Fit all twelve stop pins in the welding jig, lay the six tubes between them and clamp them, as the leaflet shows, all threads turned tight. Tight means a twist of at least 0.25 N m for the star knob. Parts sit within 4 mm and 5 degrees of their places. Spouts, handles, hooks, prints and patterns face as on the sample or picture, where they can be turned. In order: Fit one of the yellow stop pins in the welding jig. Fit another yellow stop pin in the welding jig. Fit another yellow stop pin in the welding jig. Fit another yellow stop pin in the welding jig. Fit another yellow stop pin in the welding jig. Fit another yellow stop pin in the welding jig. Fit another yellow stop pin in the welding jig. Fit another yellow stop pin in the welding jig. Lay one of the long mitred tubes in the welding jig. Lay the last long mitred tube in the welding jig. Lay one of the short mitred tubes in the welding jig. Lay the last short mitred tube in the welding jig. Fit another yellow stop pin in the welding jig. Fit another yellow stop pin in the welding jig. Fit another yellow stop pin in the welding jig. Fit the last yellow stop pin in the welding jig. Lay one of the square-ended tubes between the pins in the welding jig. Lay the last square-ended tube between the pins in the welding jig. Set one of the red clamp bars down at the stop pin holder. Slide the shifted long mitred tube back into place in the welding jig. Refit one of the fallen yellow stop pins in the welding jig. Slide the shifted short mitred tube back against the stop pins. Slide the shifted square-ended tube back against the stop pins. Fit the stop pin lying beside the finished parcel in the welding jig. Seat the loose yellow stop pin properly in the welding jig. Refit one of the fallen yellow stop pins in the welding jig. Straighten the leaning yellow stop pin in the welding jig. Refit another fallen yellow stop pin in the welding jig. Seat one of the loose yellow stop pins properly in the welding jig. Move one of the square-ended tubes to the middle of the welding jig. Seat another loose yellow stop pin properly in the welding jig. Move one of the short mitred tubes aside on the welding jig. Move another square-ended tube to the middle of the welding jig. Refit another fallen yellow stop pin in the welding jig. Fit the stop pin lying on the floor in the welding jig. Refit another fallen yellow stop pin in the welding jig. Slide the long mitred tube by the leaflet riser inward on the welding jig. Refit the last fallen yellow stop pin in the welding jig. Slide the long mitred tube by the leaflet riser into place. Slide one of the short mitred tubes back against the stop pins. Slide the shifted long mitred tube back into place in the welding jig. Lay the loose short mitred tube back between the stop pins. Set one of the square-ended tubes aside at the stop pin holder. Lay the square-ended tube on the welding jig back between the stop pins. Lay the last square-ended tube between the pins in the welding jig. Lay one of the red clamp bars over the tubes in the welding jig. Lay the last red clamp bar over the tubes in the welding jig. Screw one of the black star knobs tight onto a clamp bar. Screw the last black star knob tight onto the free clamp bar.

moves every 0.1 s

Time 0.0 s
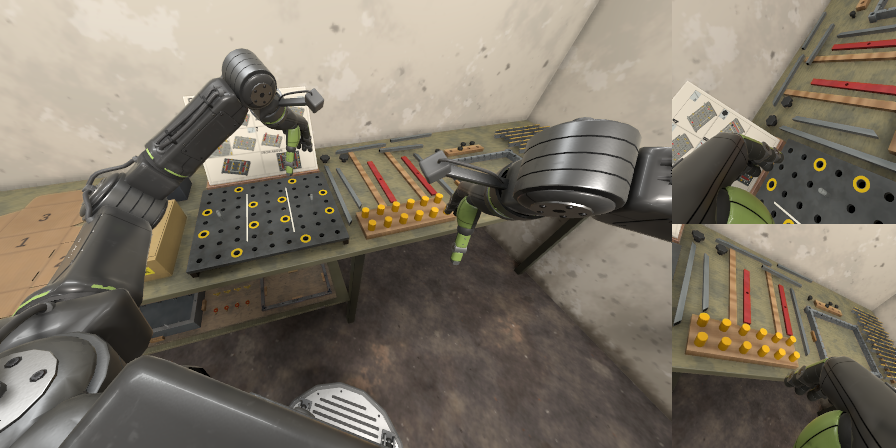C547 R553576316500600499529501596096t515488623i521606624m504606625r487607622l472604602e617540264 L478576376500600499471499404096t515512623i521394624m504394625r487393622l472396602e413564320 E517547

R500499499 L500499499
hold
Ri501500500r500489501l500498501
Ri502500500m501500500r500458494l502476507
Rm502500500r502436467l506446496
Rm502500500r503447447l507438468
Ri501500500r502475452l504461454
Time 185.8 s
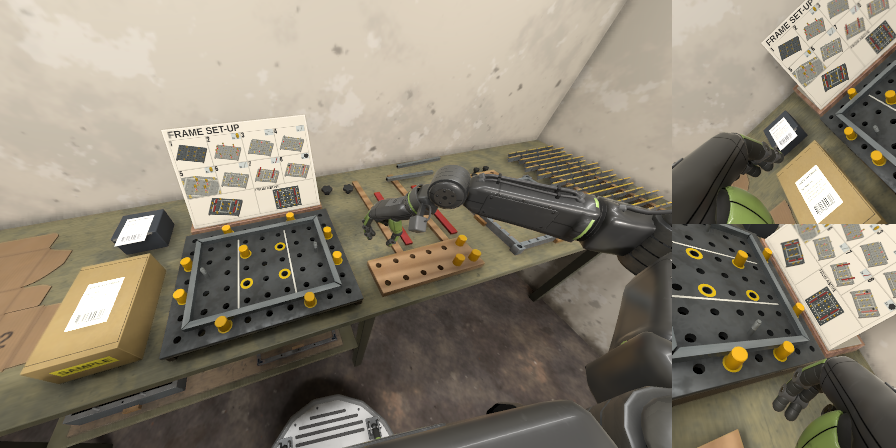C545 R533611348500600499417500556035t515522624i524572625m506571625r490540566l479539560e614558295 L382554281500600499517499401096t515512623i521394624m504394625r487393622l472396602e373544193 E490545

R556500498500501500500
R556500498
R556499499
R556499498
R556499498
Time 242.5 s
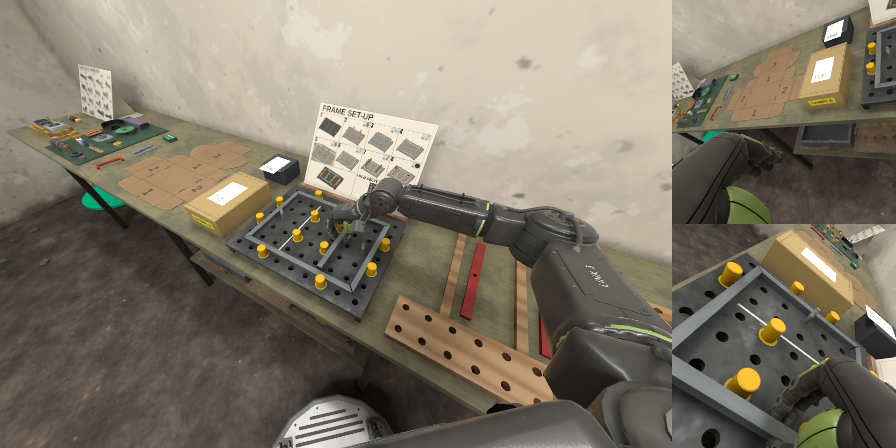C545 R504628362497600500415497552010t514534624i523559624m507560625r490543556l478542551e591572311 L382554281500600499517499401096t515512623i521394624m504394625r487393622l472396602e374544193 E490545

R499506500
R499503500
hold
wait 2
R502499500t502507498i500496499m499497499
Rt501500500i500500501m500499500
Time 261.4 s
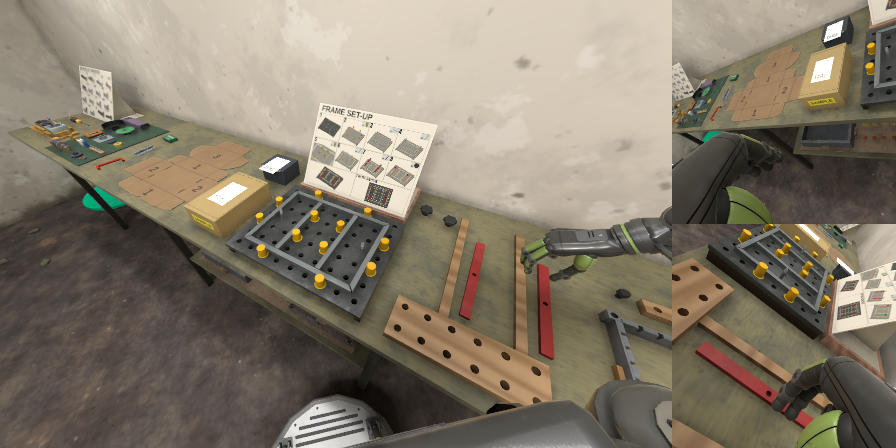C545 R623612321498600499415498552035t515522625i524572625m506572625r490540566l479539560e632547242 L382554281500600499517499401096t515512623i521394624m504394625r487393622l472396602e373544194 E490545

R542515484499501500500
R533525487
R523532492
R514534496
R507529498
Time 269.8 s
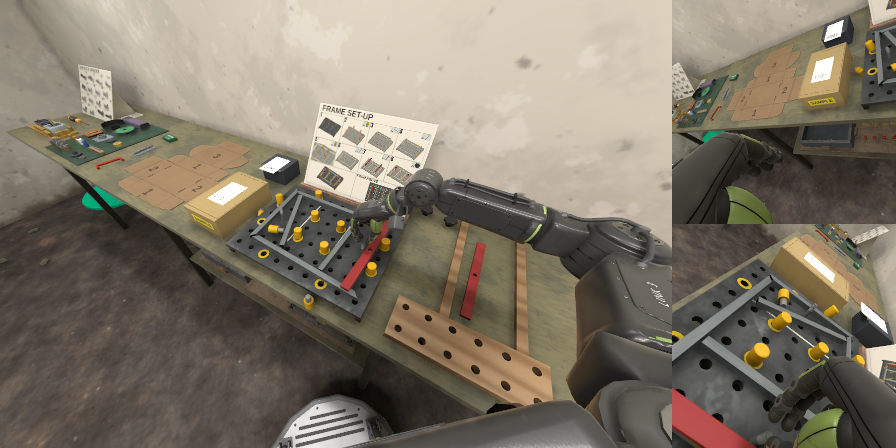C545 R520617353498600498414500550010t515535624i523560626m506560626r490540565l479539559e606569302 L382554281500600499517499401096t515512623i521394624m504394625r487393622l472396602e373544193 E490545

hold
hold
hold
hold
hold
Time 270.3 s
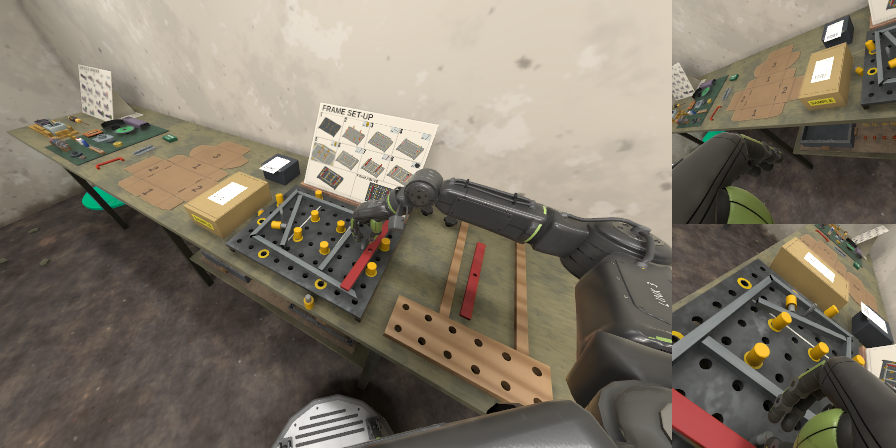C545 R520617353498600498414500550011t515534624i523560626m506560625r490540566l479539559e606569301 L382554281500600499517499401096t515512623i521394624m504394625r487393622l472396602e373544194 E490545

hold
hold
hold
hold
R498498492t500495500i500504500m500504500
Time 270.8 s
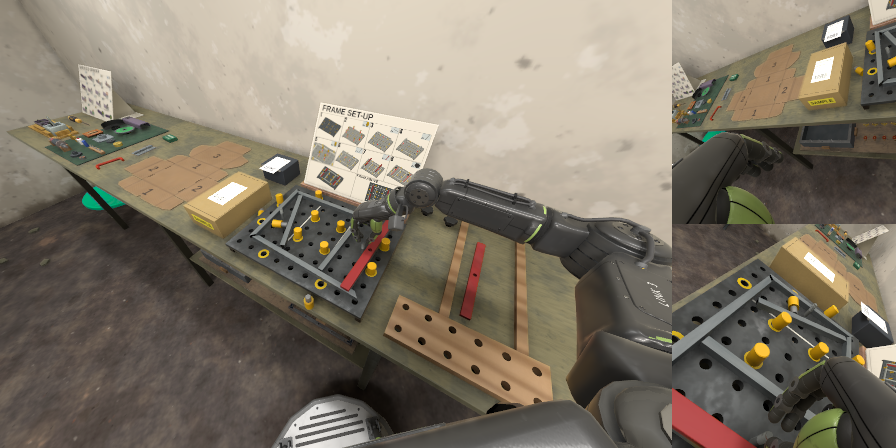C545 R520617352498600498414500550011t515534624i523560626m506560625r490540566l479539559e606569301 L382554281500600499517499401096t515512623i521394624m504394625r487393622l472396602e373544193 E490545

R495498482t500488500i500512500m500512500
R492498470501501500500
R490498461
R488498456500502499500e503498497
R487498455500502499500
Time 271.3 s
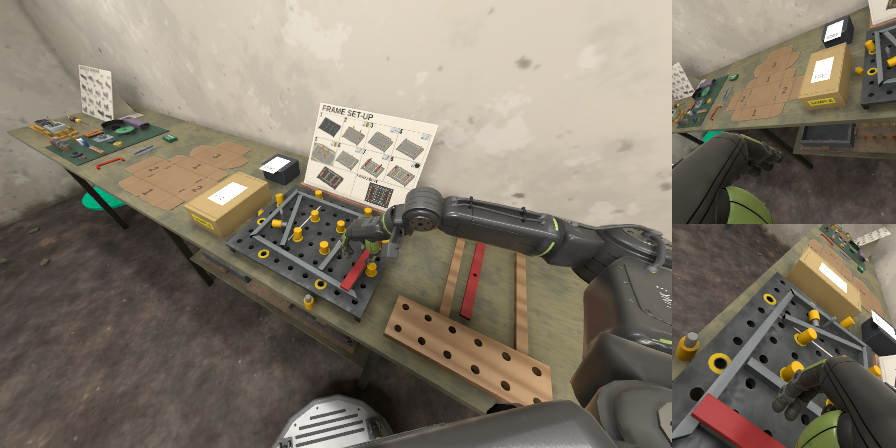C545 R515617336499600498414500552034t515523624i523571626m506572625r490540566l479539559e608569299 L382554281500600499517499401096t515512623i521394624m504394625r487393622l472396602e373544194 E490545

R487498457
R488499457500501500500
R488502460500502500500
R490507466
R494514478
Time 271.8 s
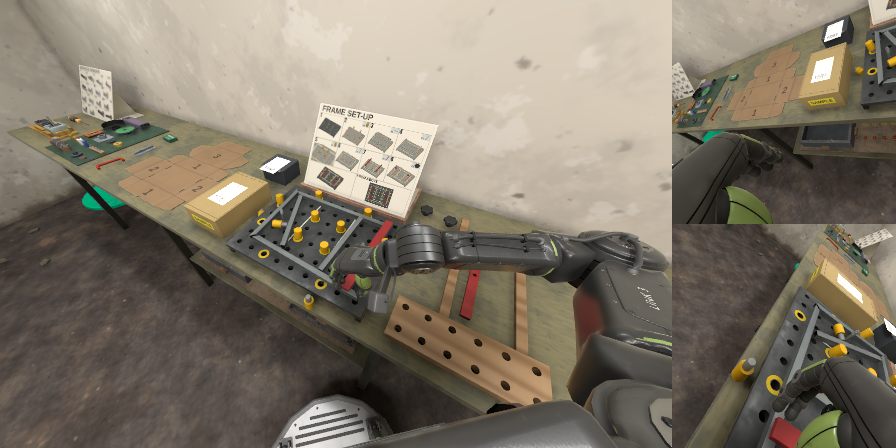C545 R508618314499600499416500554034t515522624i523572626m506572625r490540566l479539559e606573300 L382554281500600499517499401096t515512623i521394624m504394625r487393622l472396602e374544194 E490545

R498519491
R501518499
R504512503500500499500
R505506506
R506501508
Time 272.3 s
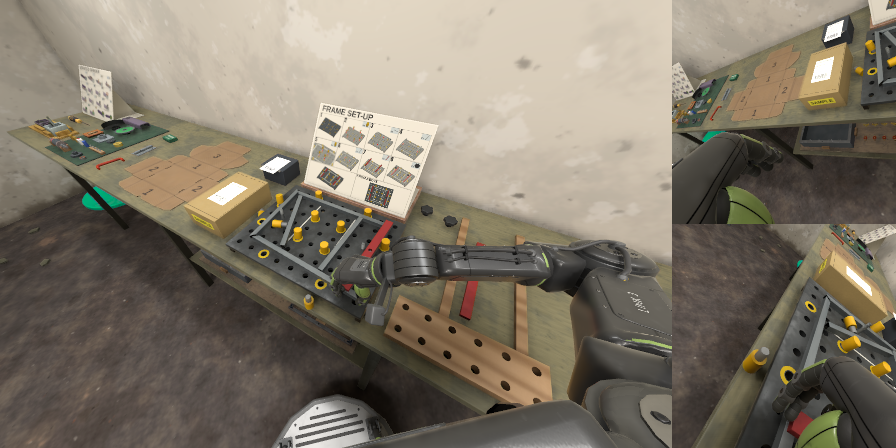C545 R509625314500600499416501554034t515522624i523572626m506572625r490540566l479539559e606577299 L382554281500600499517499401096t515512623i521394624m504394625r487393622l472396602e373544193 E490545

R506500508
R506499509
R506498508
R506495507
R503487503e502490502
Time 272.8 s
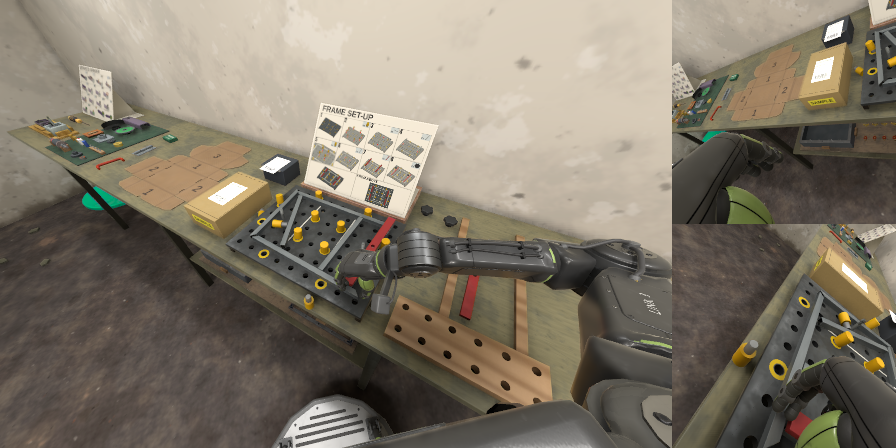C545 R511624318501600499416501554034t515522624i523572626m507572625r490540566l479539559e608575298 L382554281500600499517499401096t515512623i521394624m504394625r487393622l472396602e373544193 E490545

R502479502
R506479511
R512485524
R516493534
R519498540500500501500
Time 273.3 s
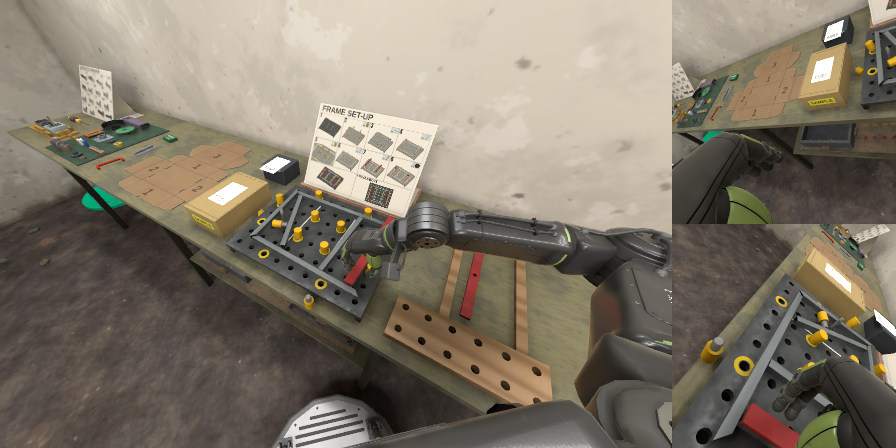C545 R516616329500600499416501554034t515522624i523572626m506572625r490540566l479539559e610569298 L382554281500600499517499401096t515512623i521394624m504394625r487393622l472396602e373544194 E490545

R520501541
R520501541
R519500540
R519500538
R515500530
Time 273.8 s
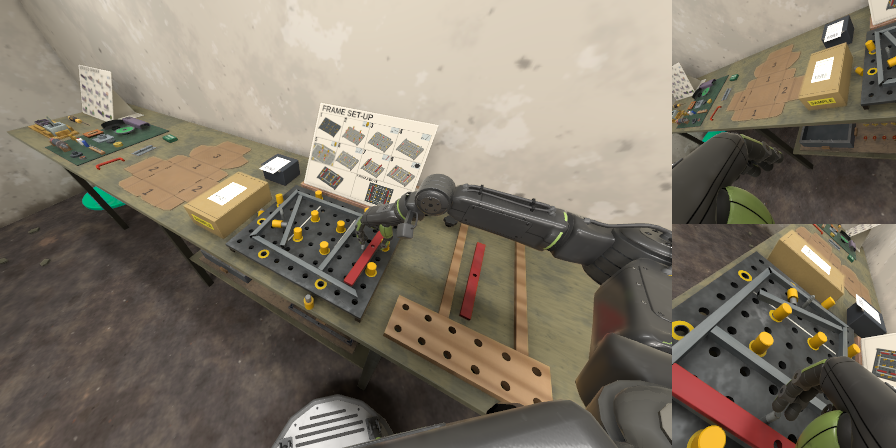C545 R525617349500600499416500554034t515522624i523572626m506572625r490540566l479539559e611568297 L382554281500600499517499401096t515512623i521394624m504394625r487393622l472396602e373544193 E490545

R511500521
R506500510
hold
hold
hold
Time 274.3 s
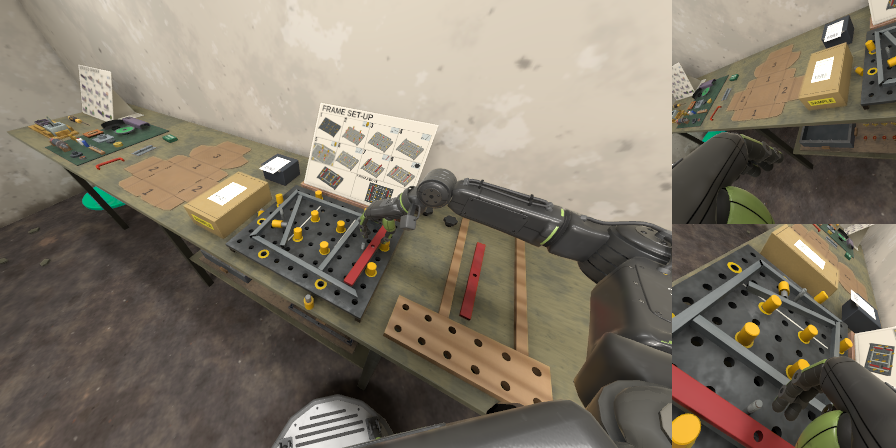C545 R528617355500600499416500554034t515522624i523572626m506572625r490540566l479539559e610568298 L382554281500600499517499401096t515512623i521394624m504394625r487393622l472396602e373544193 E490545

hold
R500505499499501501500
R500510499499501502500
R501514499
R501514499e499503500
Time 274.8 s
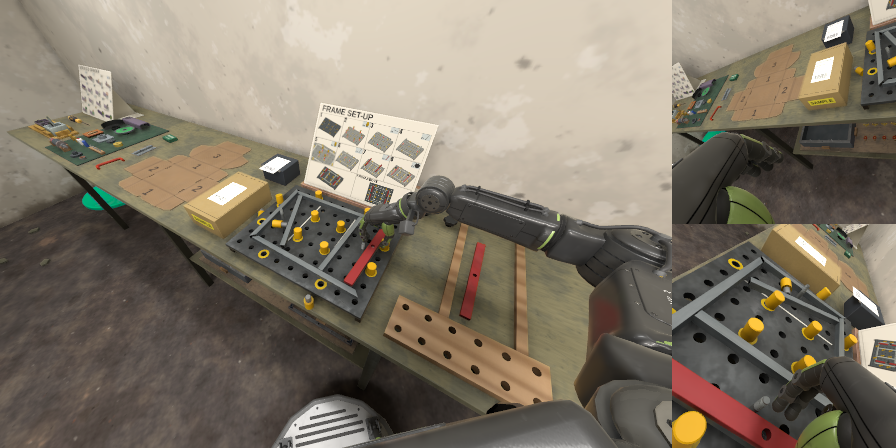C545 R528622354498600498416499555034t515522624i523572626m506572625r490540566l479539559e610569297 L382554281500600499517499401096t515512623i521394624m504394625r487393622l472396602e373544193 E490545

R501514499e499500501
R500511500e499503500
R501506500e499503500
R501501499
R501499499
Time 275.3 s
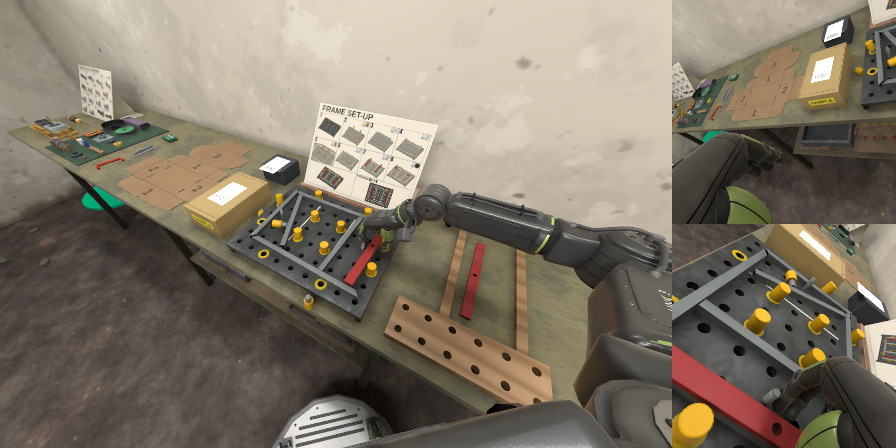C545 R528626354498600498416499555034t515522624i523572626m506572625r490540566l479539559e610570297 L382554281500600499517499401096t515512623i521394624m504394625r487393622l472396602e373544193 E490545

hold
Rt500507500i500493500m500494500
Rt501504500i500497500m500498500
Rt501514497i500493498m500494498r500500498l500500499
Rt500504500i500494500m500495500r499500500l500500501
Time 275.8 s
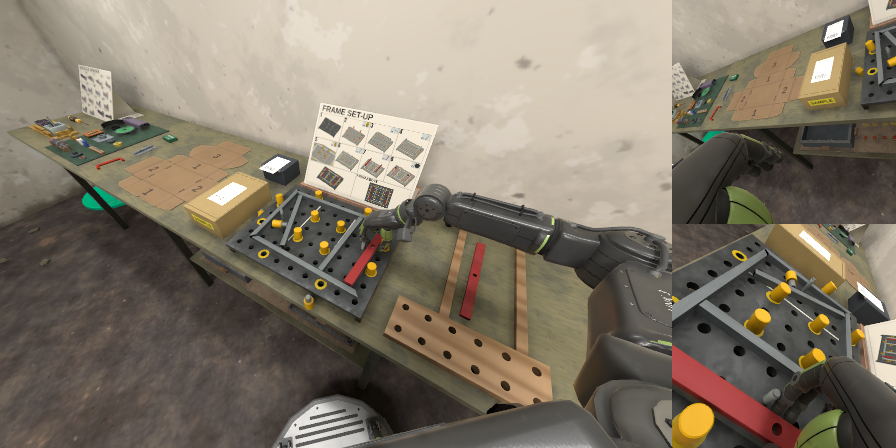C545 R528626354498600498416499555023t515529624i523566625m506567624r490540565l479539559e610570297 L382554281500600499517499401096t515512623i521394624m504394625r487393622l472396602e373544193 E490545

Rt500500501i500496500
Rt500502500i500499500m500499500r500500501l500500501
Rt502517494i499495497m500495497r500501498l500500498
Rt503529488i498489495m499490494r500500497l501500497
Rt503531486i498486495m499487494r500500497
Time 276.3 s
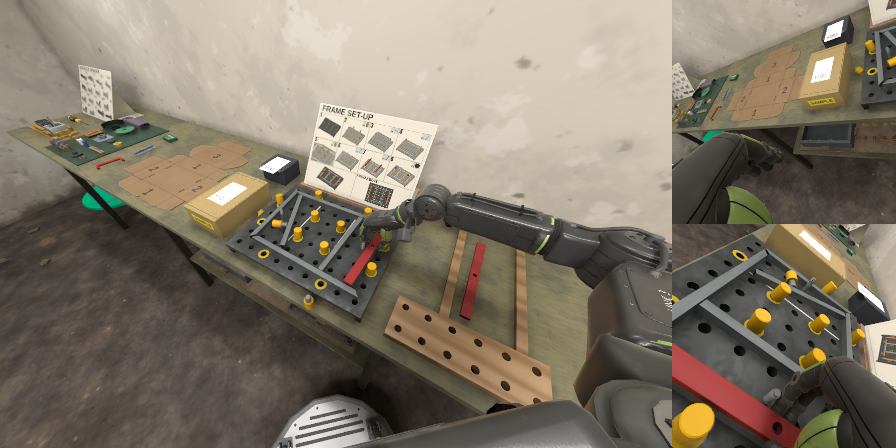C545 R528626354498600498416499555019t516531623i523566625m506566624r490540564l479539558e610570297 L382554281500600499517499401096t515512623i521394624m504394625r487393622l472396602e373544193 E490545

Rt503530487i498484495m499485494r500500497l501501497
Rt503529488i498483495r500500497
R500496500l500500498
R500493500r500500497l500500498
R500491500
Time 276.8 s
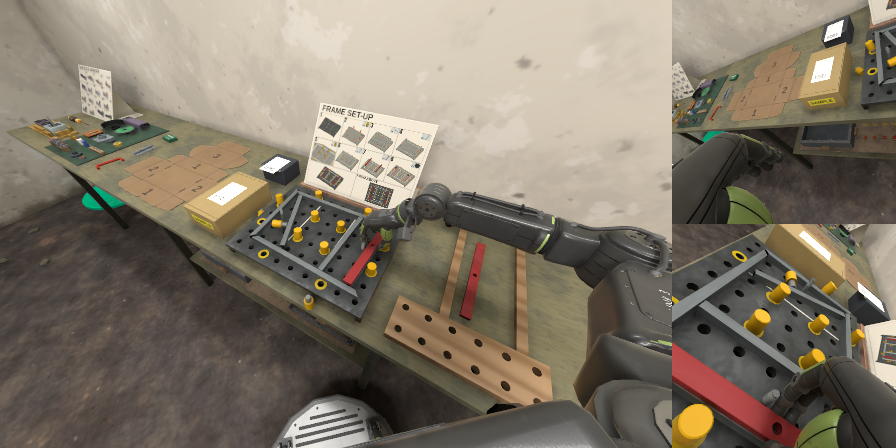C545 R528626354498600498416500555019t515531624i523565625m506565625r490540560l479540554e610570297 L382554281500600499517499401096t515512623i521394624m504394625r487393622l472396602e373544193 E490545

R500489500r500501497l500501498
hold
R500494499r500501498l500501498
hold
hold
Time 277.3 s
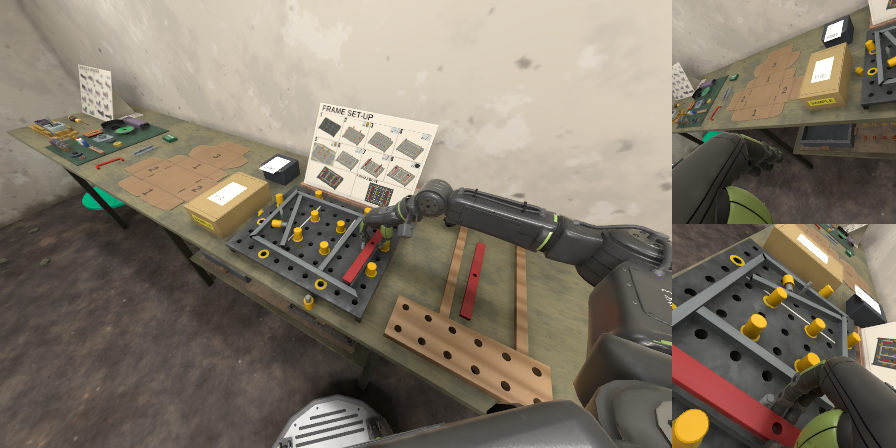C545 R528623354498600498416499555019t515531624i523565625m506565625r490541557l478541552e610569298 L382554281500600499517499401096t515512623i521394624m504394625r487393622l472396602e373544193 E490545

R501490499r500501499l500501499
R502484499
R509481495500503500500
R519483491499507501500r500502499
R532489486500512501500
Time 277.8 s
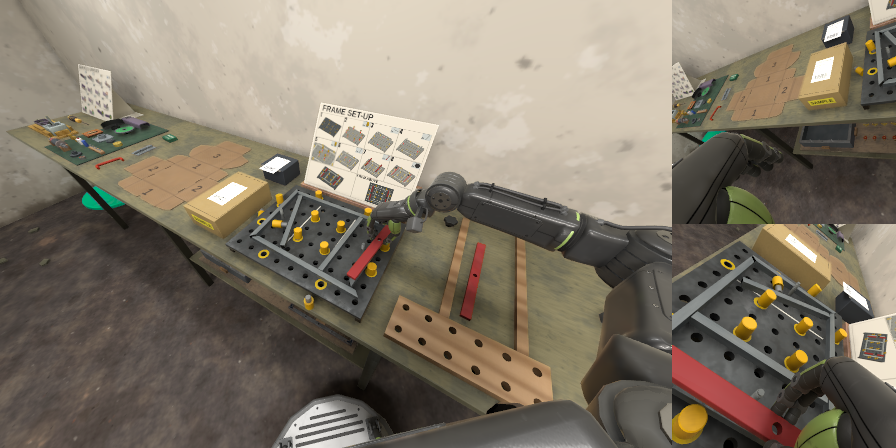C545 R533617352497600498420499561019t515531624i523565625m506565625r490543556l478542551e613567294 L382554281500600499517499401096t515512623i521394624m504394625r487393622l472396602e374544193 E490545

R541496482500515501500
R546500479500517500500
R546500480499517501500
R544500480499516501500
R544500480500516500500
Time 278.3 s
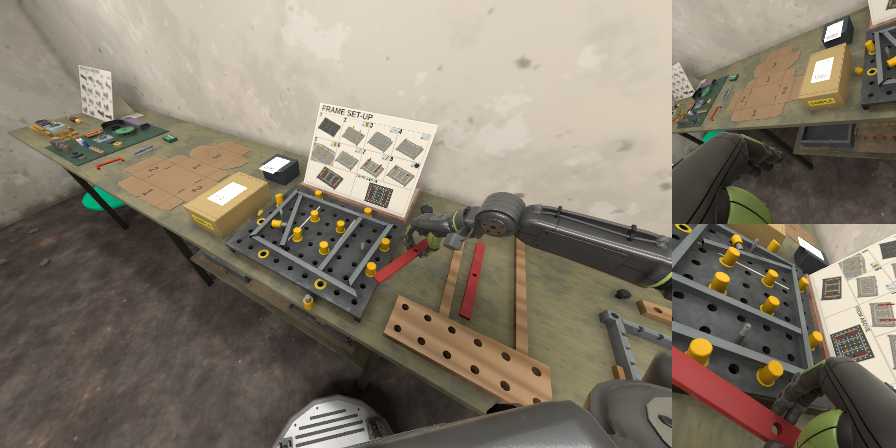C545 R557618342496600499443499582019t515531624i523565625m506565625r490544555l478542551e627560273 L382554281500600499517499401096t515512623i521394624m504394625r487393622l472396602e373544193 E490545

R544501480500517500500
R545501481500517501500
R545501480500517501500
R544500480499517500500
R544500481499517500500e502483463
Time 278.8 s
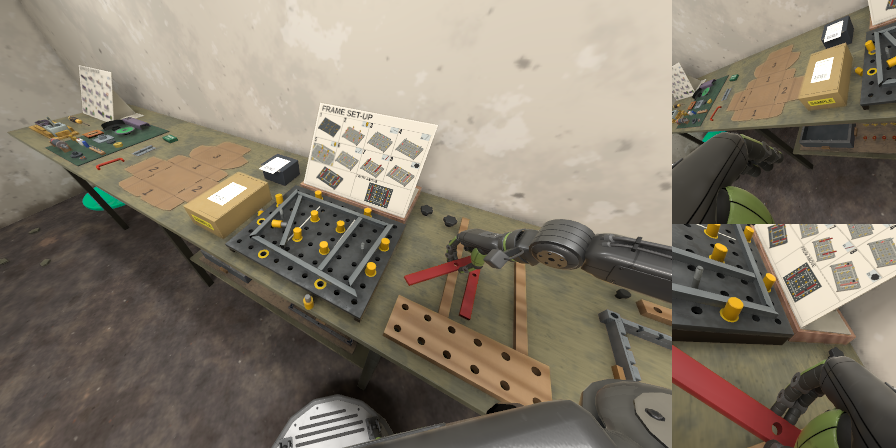C545 R581619331495600500471499596019t515531624i523565625m506565625r490544555l478542551e632548251 L382554281500600499517499401096t515512623i521394624m504394625r487393622l472396602e373544194 E490545

R544501481500516500500e500484463
R544500481500516500500e498484464
R544501481500516500500e496485468
R540505482500516500500
R534510485500513500500
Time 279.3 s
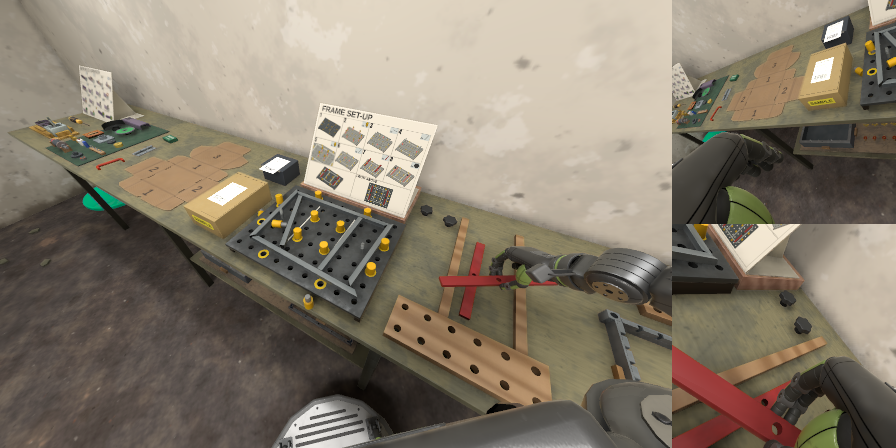C545 R603622322495600502501498600019t515531624i523565625m506565625r490544555l478542551e631541234 L382554281500600499517499401096t515512623i521394624m504394625r487393622l472396602e373544194 E490545

R523516490500509500500
R513520496500505500500
R504519499
R501515500
R499507501500500500500
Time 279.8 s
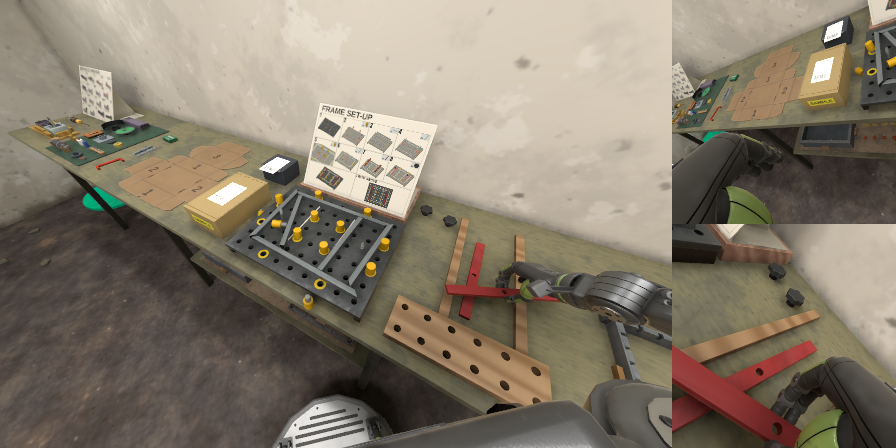C545 R609631319494600502507498600019t515531624i523565625m506565625r490544555l478542551e631543233 L382554281500600499517499401096t515512623i521394624m504394625r487393622l472396602e373544194 E490545

hold
R499497500t502529487
hold
hold
hold
